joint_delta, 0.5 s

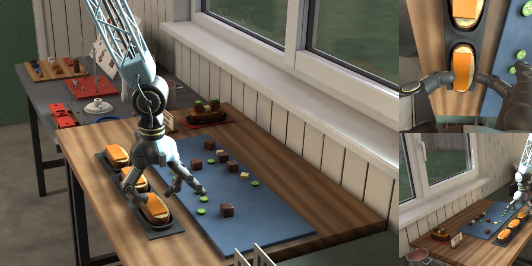R joints 9 44 -8 114 17 21 -27, 635 -156 55, 2 0 -100, 100 -6 2, 41, tips 0 -33 158, 30 111 167, 0 31 160, -30 115 165. Torso joints 575. Base. Camera 126 -1288 800, 44 79 -42, 87 -49 0

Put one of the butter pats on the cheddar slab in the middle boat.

R484554517333435612418489t500504500i500514489m500496500r500510491 B500500500
